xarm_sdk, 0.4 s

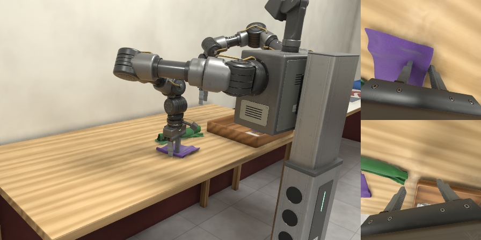R 581 -119 962, 0 0 -100, 50 -87 0, 79. L 379 238 814, 2 -6 -100, -28 96 -6, 42. Base. Camera -612 1110 1346, 71 -64 -28, -65 -75 7
right.set_servo_cartesian([580.6, -119.3, 962.0, -179.9, 0.2, 30.0])
right.set_gripper_position(611)
left.set_servo_cartesian([379.4, 237.8, 813.9, -176.4, 0.2, -163.8])
left.set_gripper_position(325)
base.move(0.0, 0.0, 0.0)

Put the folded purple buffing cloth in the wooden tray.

right.set_servo_cartesian([580.9, -119.0, 962.0, -179.9, 0.2, 30.0])
left.set_servo_cartesian([379.0, 237.7, 810.5, -175.9, 0.1, -163.8])
left.set_gripper_position(245)
